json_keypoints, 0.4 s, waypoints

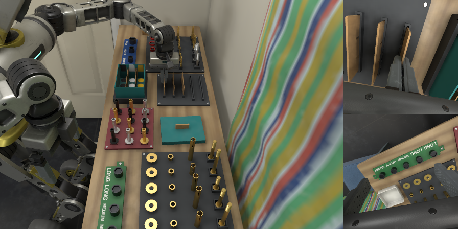R 342 -306 270, 0 0 -100, 0 100 0, 110. L 463 264 48, 0 0 -100, -98 -20 0, 1. Base. Camera 619 -617 777, -9 68 -72, 99 17 4
{"right": {"points": [341.9, -306.4, 390.2, 341.8, -371.3, 270.2, 341.9, -241.3, 270.2]}, "left": {"points": [462.6, 264.5, 167.5, 452.7, 261.9, 47.5, 473.6, 266.2, 47.6]}, "base": [0.0, 0.0, 0.000]}

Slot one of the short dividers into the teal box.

{"right": {"points": [341.6, -306.5, 390.3, 341.5, -371.5, 270.3, 341.6, -241.5, 270.3]}, "left": {"points": [446.1, 265.3, 223.1, 436.2, 264.5, 103.1, 456.7, 264.8, 103.2]}, "base": [-0.1, 0.0, 0.000]}
